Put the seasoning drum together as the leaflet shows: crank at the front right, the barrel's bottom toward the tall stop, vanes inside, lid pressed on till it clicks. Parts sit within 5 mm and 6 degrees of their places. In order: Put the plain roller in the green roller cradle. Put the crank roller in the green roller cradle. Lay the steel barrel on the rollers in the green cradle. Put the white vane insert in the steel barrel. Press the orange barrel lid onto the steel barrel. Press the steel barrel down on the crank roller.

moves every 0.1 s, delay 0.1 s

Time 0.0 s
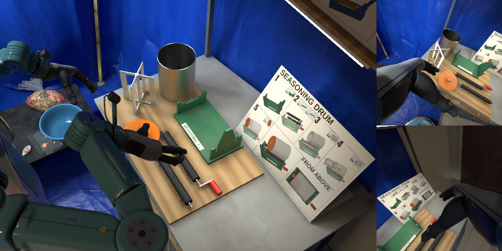C554 R485718392538565565579514440096t515488623i521606624m504606625e480686314 L419749456562559448470457415096t515512623i521394624m504394625e318747465

hold
B504503498
B513510495
B525519490
B536526485
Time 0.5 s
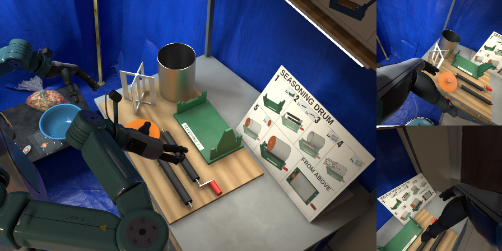C554 R487717395539565565578514439096t515488623i521606624m504606625e481686318 L422749460562559448469457415096t515512623i521394624m504394625e322747473

B542531483
B543532483
B540529484
B532523487
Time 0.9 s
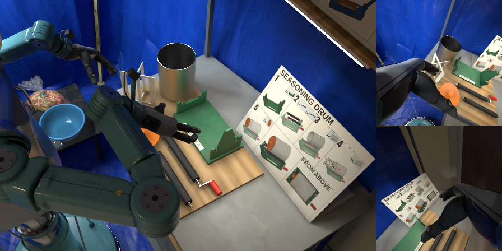C554 R496718412542566563575514435096t515488623i521606624m504606625e486686334 L435750480559559444464457417096t515512623i521394624m504394625e335747496

B520515491
B508506496
hold
hold
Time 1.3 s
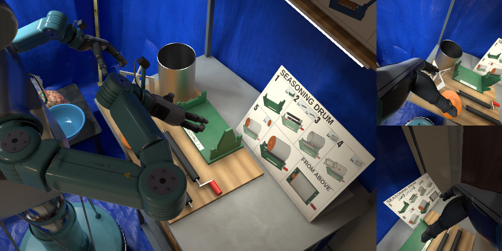C554 R499718416543566562573514434096t515488623i521606624m504606625e487686339 L439749485558559443463457418096t515512623i521394624m504394625e339747504

hold
hold
hold
hold
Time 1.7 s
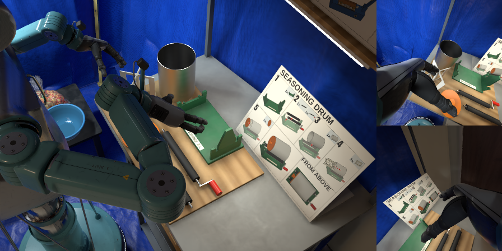C554 R499718416543565562573514434096t515488623i521606624m504606625e487686338 L439750485558559443463457418096t515512623i521394624m504394625e339747503

hold
R500501501500500501500
R498504503501499503500
R495507506502497506500
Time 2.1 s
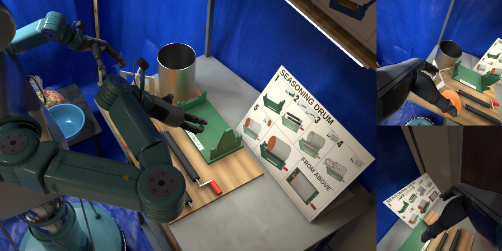C554 R498718416542566563574516434096t515488623i521606624m504606625e487687338 L439749485558559443463457418096t515512623i521394624m504394625e339747503

R492510509503496509500e500508497
R489512512504494513500e498512498
R486514516506493516500e498514496
R483513518509492519500e497514493
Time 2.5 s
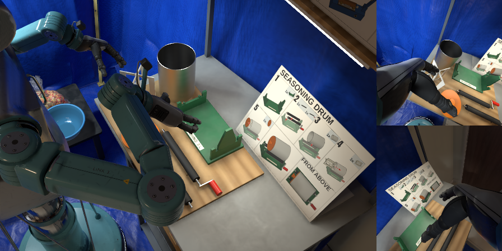C554 R493723422524568569574533442096t515488623i521606624m504606625e486691337 L439749485558559443463457418096t515512623i521394624m504394625e339746503

R479512520511491522500e496517492
R477508522513491524500e495519492
R475501524517491526500e493520492
R475493524521492527500e492520488
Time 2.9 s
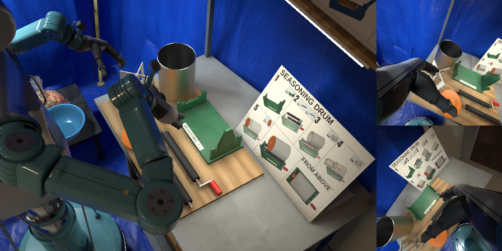C554 R482726432492555583563567461096t515488623i521606624m504606625e484699334 L439749485558559443463457418096t515512623i521394624m504394625e339747503

R478483523524494528500e491520486
R483472522528495530500e489522485
R489462518532498532500e486522484
R496453513534502535500e485522484
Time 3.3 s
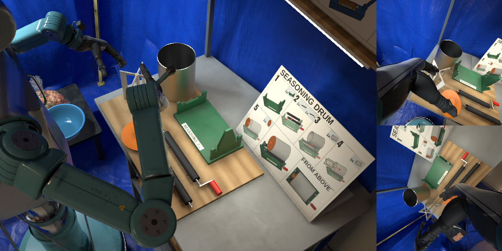C554 R474714442472510595527596498096t515488623i521606624m504606625e480708329 L439749485558559443463457418096t515512623i521394624m504394625e339747503

R502445507535505539500e485520485
R508443500534507545500
R514445494532508551500
R520452489529508556500e486519492
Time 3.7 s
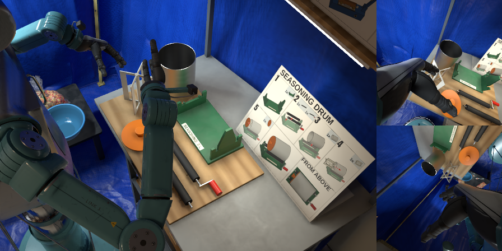C554 R478688442496451587468583545096t515488623i521606624m504606625e474716324 L439749485558559443463457418096t515512623i521394624m504394625e339747503

R526463486525507559500e487517493
R532475485522505562500e487517495
R536488484521503564500e486518497
R538502483519503565500
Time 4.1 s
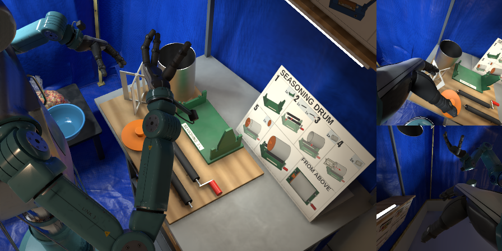C554 R493676435553447566427511568096t515488623i521606624m504606625e469723321 L439749485558559443463457418096t515512623i521394624m504394625e339747503

R539517484516503564500
R537530485515503563500
R532541485513504562500e485515497
R524549486511504560500e485513496
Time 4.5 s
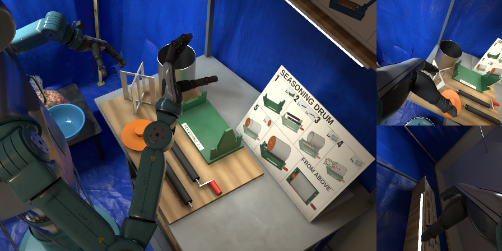C554 R510690427583502556458436564096t515488623i521606624m504606625e462729320 L439750485558559443463457418096t515512623i521394624m504394625e339747503

R515555488509504558500e485512497
R507558489507505555500e486511497
R497558489505505551500e486510496
R489556490503504548500e487508496
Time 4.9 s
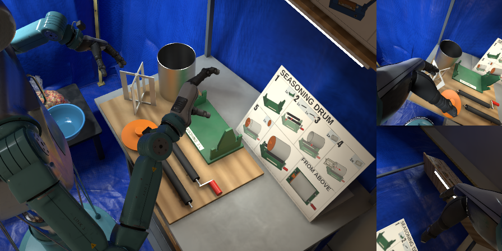C554 R513716422561558554525421556096t515488623i521606624m504606625e456734318 L439750485558559443463457418096t515512623i521394624m504394625e339747503

R483551491502504544500e488507496
R478546491500504540500e489506497
R475540492499503536500e490505497
R475533493499503532500e491504497
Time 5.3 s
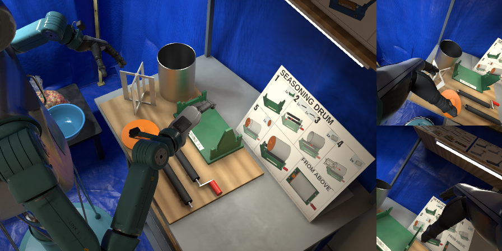C554 R502738418520582554569449552096t515488623i521606624m504606625e451737316 L439749485558559443463457418096t515512623i521394624m504394625e339747503

R476527493499502527500e493503497
R479522494498502522500e494502497
R482517495498501518500e495502498
R486511496499500513500e496501499
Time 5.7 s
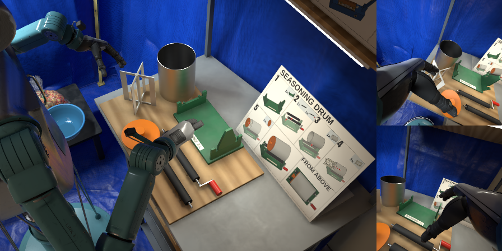C554 R492748416492585552583477550096t515488623i521606624m504606625e448738315 L439749485558559443463457418096t515512623i521394624m504394625e339747503

R490507497499500509500
R495503499
hold
hold
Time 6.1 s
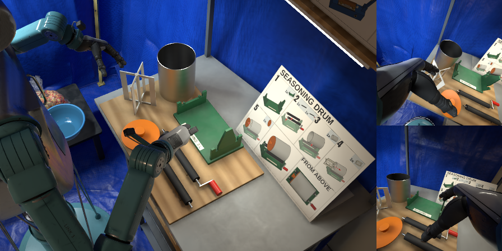C554 R489750415485585551585484550096t515488623i521606624m504606625e447738315 L439749485558559443463457418096t515512623i521394624m504394625e339747503

hold
R501511499t500505501i500495501m500495500 L511498503504498501500t500496501i500505501m500505500
R501524499t500510501i500490501m500489500 L524495506508496502500t500490501i500510501m500511500
R501537500t500511501i500488501m500488500 L537492509512494504500t500489501i500512501m500512500
R500544500t500513500i500488500m500488500 L546489511515493505500t500487500i500512500m500512500
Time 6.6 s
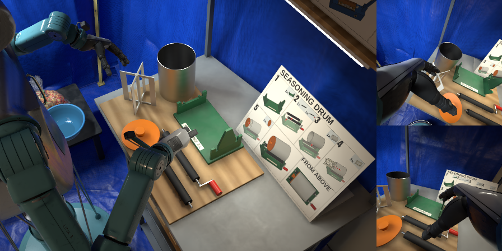C554 R489756415485585551585484550088t515495624i521598626m504599625e443740315 L445748487559564450467463413088t515505624i521402626m504401625e353748504

R500545500t500512500i500489500m500488500 L550488512517492505500t500488500i500511500m500512500
R500542499t500512500i500489500m500488500 L551488512517492505500t500488500i500511500m500512500
R500530499500501500500t500513500i500489500m500488500 L551488512517491505500t500487500i500511500m500512500e560480496
R500517499t500502500i500500499m500499500 L551489512517491504500t500488500i500511500m500512500e555476494
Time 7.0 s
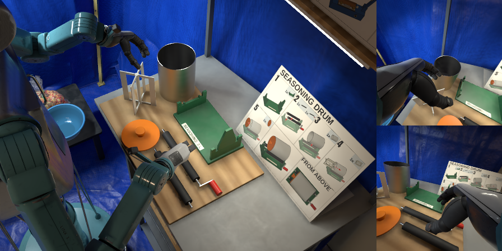C554 R489775415485585551585484550059t515509624i521584626m504584625e437743316 L467744493557578474480483404060t515491624i521416626m504416625e381742502

R500506500t500509499i500495499m500498499 L548490512517492504500t500490500i500512500m500512500e549476491
Rt499500500i500497500m500498500 L542491510515494504500t500491500i500505500m500505500e541478490
Rt500503500i500495500m500495500 L528494507510496502500t500498500i500505500m500505500
Rt500502500i500496500m500496500 L514497504505498501500t500497500i500503500
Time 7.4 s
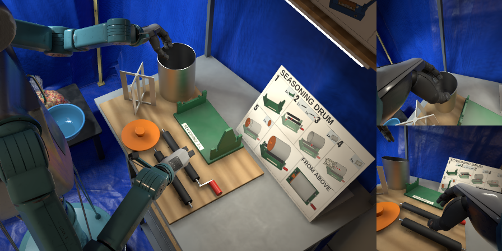C554 R489777415486585551585484550048t515516624i521578625m504580625e437744316 L486740498553585499491505401036t515478625i521428626m504428625e398733498

Rt501504500m500499500 L505500502501499500500m500502500
Rt501516498i500490499m500496499 Lt500491498i500507498m500503499
Rt500502500i500499500m500499500 L500501500t500499500i500501500m500501500
Rt500510498i500494499m500495499 Lt499500500i500499500
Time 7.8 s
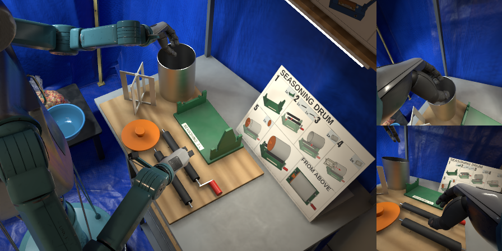C554 R489777415486585551585484550034t516524624i521571625m504576625e437744316 L488740499553585502492507401027t515474624i521434625m504431625e400732498

R500501500t499493501i500505501m500500501 L500501500t500503501
R500506500e501504500 L500506500e500514488
R500514500e501512500 L500514500e501532474
R500521500499500501500e501520500 L501522499e501541468
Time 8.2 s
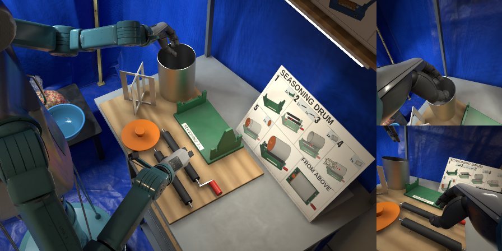C554 R489779415486585551585484550039t515520624i521575625m504575625e437746316 L488741499553585501492507401030t515476625i521431625m504431625e399739493

R500525500e500522501 L501526500e501541467
R500525500500500500500e500521501 L500526500e501538468
R500523500e500521500 L500523500e502534470
R500518500e501520499 L500518500e505530470
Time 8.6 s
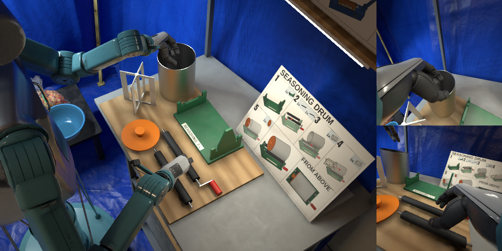C554 R489790415485585551585485550041t515519624i521575625m504575626e437755316 L488752499553585501492506401030t515476625i521431625m504431625e400755479

R500512500e501518499 L500511500e507524469
R500504500 Le505512474
L499499499
R500499500 L499499499
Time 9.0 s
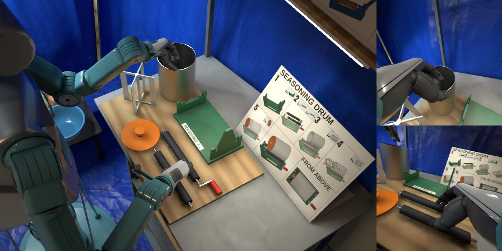C554 R489793415485585551585485550041t515519624i521575625m504575626e437760316 L489756499553585501492506401030t515476625i521431625m504431625e402761469

hold
hold
R500509500500500499500t501502500i500499500m500499500
R499516500t501506499i500496499m500498499
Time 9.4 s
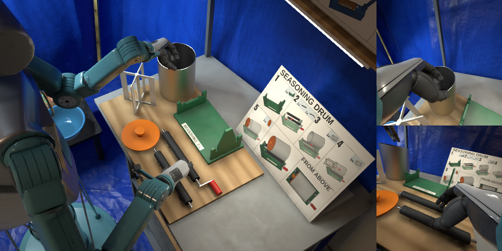C554 R489794415485585551585485550041t515519624i521575625m504575626e437760316 L488756499553585502492507401030t515476625i521431625m504431625e402761469

R499522500501500500500t500502500i500498500m500497500
R500524500t500504500i500498500m500498500
R499520500t500508499i500495500m500497500
R500513500t500499500i500499500m500499500
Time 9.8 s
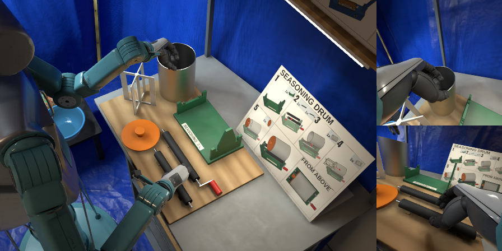C554 R489803415486584552585484550035t515523624i521573625m504573625e435762317 L488756499553585502492507401030t515476625i521431625m504431625e402761469

hold
R500503500t499495500
R500501500
Rt500499500
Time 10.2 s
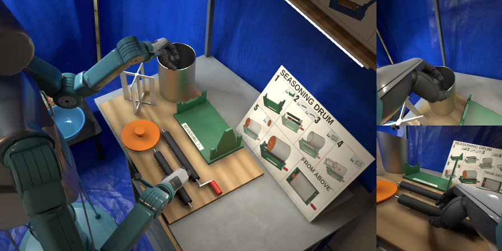C554 R489806415486584552585484550035t515521624i521572625m504572625e435762317 L488756499553585502492507401030t515476625i521431625m504431625e402761469

hold
hold
Rt500504500i500495500m500495500
hold
Rt500504500m500495500
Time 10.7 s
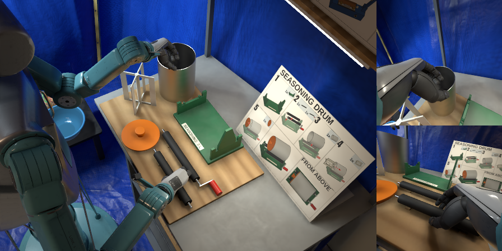C554 R489806415486584552585484550030t515523624i521568625m504568625e435762317 L488756499553585502492507401030t515476625i521431625m504431625e402761469

Rt500504500i500495500m500495500
Rm500495500
Rt500498500i500495500m500495500
Rt500505499i500497499m500498499
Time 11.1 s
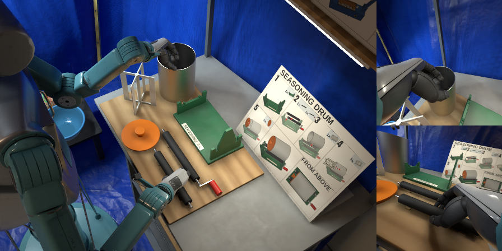C554 R489805415486584552585484550025t515524624i521565626m504564626e435762317 L488756499553585502492507401030t515476625i521431625m504431625e402761469

Rt501519495i499490496m500495497
Rt503531490i499484494m500492496
Rt503532488i499482493m500491496
Ri499480493m500489496
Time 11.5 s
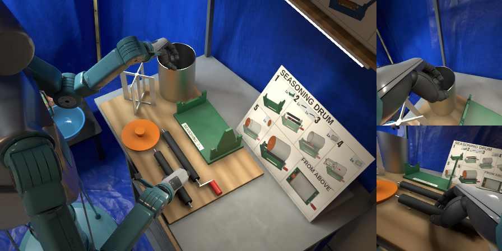C554 R489806415486584552585484550021t515527624i521564625m504564625e435762317 L488756499553585502492507401030t515476625i521431625m504431625e402761469

hold
hold
Ri500479492
hold
R501496500
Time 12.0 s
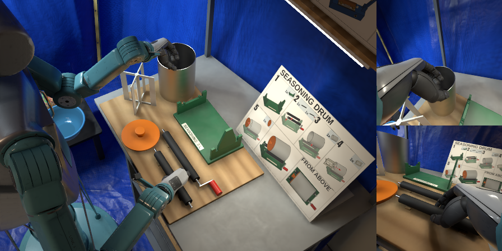C554 R489805415486584552585484550021t515528624i520564625m503564625e435762317 L488756499553585502492507401030t515476625i521431625m504431625e402761469

R500487501500499499500
R496478508501497499500
R489472519502494498500
R482470529502491496500
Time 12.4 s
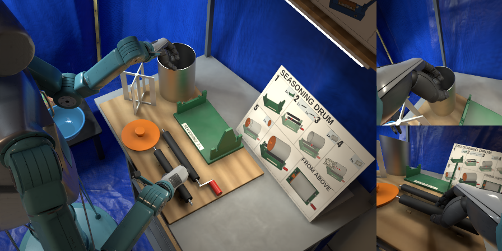C554 R488799417485584552583483553021t515528624i520564625m503564625e437761318 L488756499553585502492507401030t515476625i521431625m504431625e402761469

R477472538503488495500
R476474542504487495500
R476476544504486495500
R486479542504488495500
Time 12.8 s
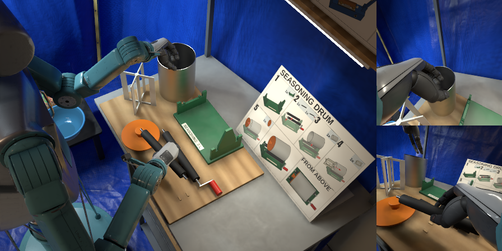C554 R478788433482583552571474565021t515528624i520564625m503564625e442765328 L488756499553585502492507401030t515476625i521431625m504431625e402761469

R504484538503491495500
R523490534502494496500
R538494532502497497500
R547496530502499497500
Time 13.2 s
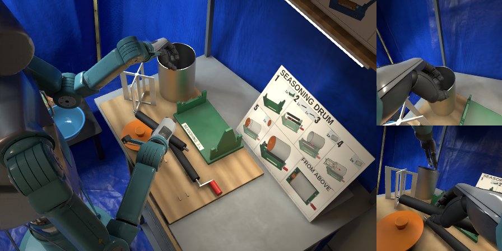C554 R482782450481583553561468572021t515528624i520564625m503564625e454765342 L488756499553585502492507401030t515476625i521431625m504431625e402761469

R549497529503499496500
R549497529503499496500
R550498528502500497500
R548498525502503497500
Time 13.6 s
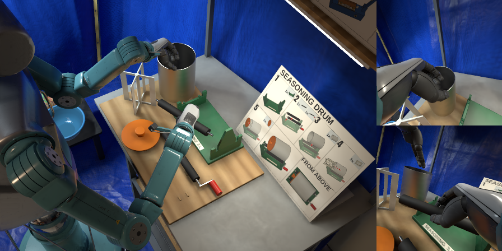C554 R502781463484582555557462573021t515528624i520564625m503564625e466759356 L488756499553585502492507401030t515476625i521431625m504431625e402761469

R545500519504508498500
R540502512505512499500
R535503506505515499500
R526503502505514499500
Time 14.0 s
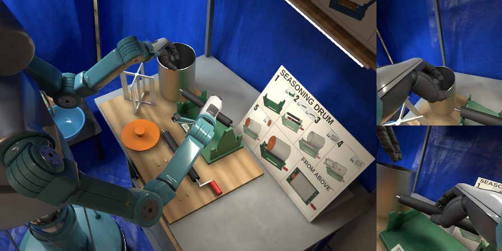C554 R521781470492579561564457564021t515528624i520564625m503564625e469756367 L488756499553585502492507401030t515476625i521431625m504431625e402761469

R516503500503509500500
R508501499502505500500
R503500499t502529489m501488495
hold
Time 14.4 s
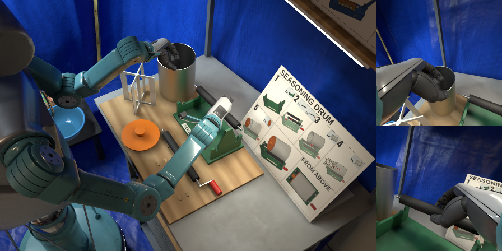C554 R527782471500576564571455554021t515528624i520564625m503564625e467757369 L488756499553585502492507401030t515476625i521431625m504431625e402761469

hold
hold
hold
R501502499501504500500
R502506497501507501500
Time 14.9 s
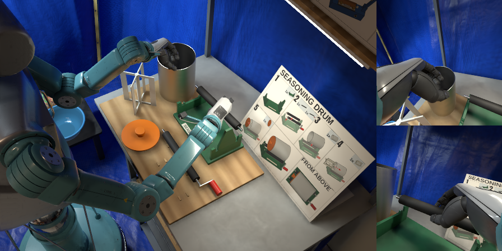C554 R527782471501576565571454553021t515528624i520564625m503564625e466758369 L488756499553585502492507401030t515476625i521431625m504431625e402761469

R501511496502507501500
R501515496502506501500
R500518498
R500518499
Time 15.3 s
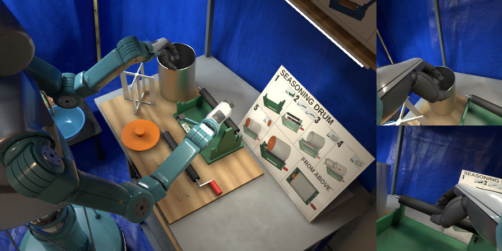C554 R528787469506575566577454545021t515528624i520564625m503564625e461762370 L488756499553585502492507401030t515476625i521431625m504431625e402761469

R500515500
R500512499
R499507499
R500504499
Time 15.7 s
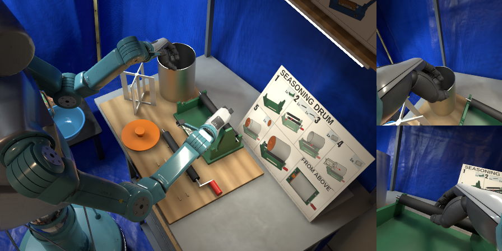C554 R527794469506575566577454545021t515528624i520564625m503564625e462761370 L488756499553585502492507401030t515476625i521431625m504431625e402761469

hold
R500500500
hold
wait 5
Rt495489500i500509500m500510500
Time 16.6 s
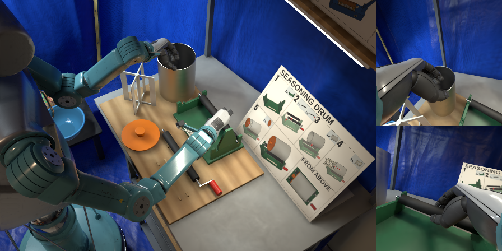C554 R527794469506575566577454545021t515528624i520564625m503564625e462761371 L488756499553585502492507401030t515476625i521431625m504431625e402761469

Rt495484499i499507499m500508499
Ri499507499m500508498
R500501500i499509500m500507500
Rt500501500i501505501m500503501
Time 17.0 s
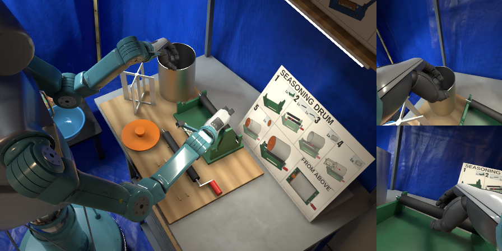C554 R527794469506575566577454545044t510513623i519572624m503573624e462761371 L488756499553585502492507401030t515476625i521431625m504431625e402761469

Rt500506501i502502501
Rt500507501m501499501
Rm501499500
Ri500499500
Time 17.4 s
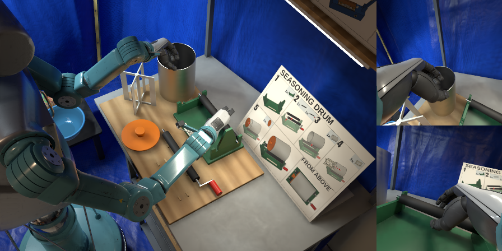C554 R527794469506575566577454545040t510519624i521574625m504574626e462761371 L488756499553585502492507401030t515476625i521431625m504431625e402761469

Rt500501500
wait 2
R495491498t505498500i500501500m500502500
R489482494
R482477486499500502500
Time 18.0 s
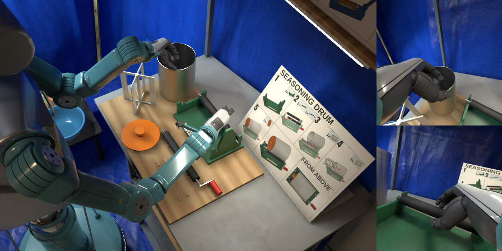C554 R526792469506575566577454545040t513519624i521574625m504575625e459764369 L488756499553585502492507401030t515476625i521431625m504431625e402761469

R476478478498500505500i500501500
R471485470497500507500
R467493464497499509500
R466497462497499510500
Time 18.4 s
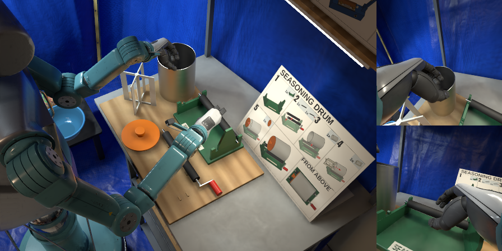C554 R515784458500577564580462546042t515518624i521575625m504576625e450769358 L488756499553585502492507401030t515476625i521431625m504431625e402761469

R467500461496499510500
R471509463496499509500
R477518465496498509500
R484525468497499508500
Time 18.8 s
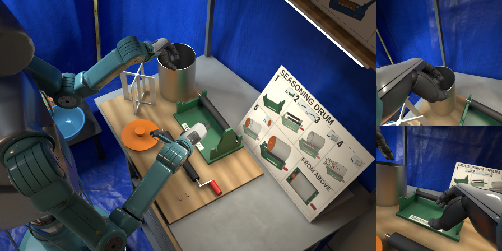C554 R501786442489579560584475548042t515518624i521575625m504576625e443771343 L488756499553585502492507401030t515476625i521431625m504431625e402761469

R490527473498499507500
R495520483498499505500
R498511491
hold
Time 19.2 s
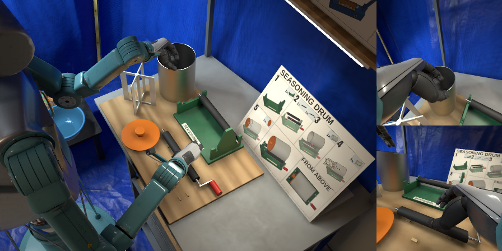C554 R497795432482580557585484550042t515518624i521575625m504576625e441769335 L488756499553585502492507401030t515476625i521431625m504431625e402761469

hold
R500500500
hold
hold
R500506501500500501500
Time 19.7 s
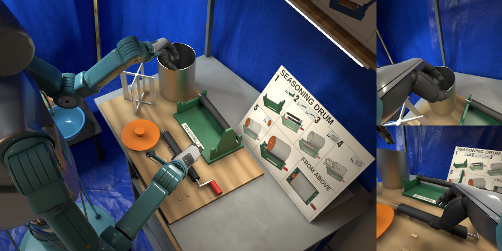C554 R497796432481580557585484550042t515518624i521575625m504576625e441769335 L488756499553585502492507401030t515476625i521431625m504431625e402761469

R500513501t500507500i500496500m500498500
R500518501t500502500i500498500
R500520500t500505500i500497500
R500516500t501513498i500491499m500494499
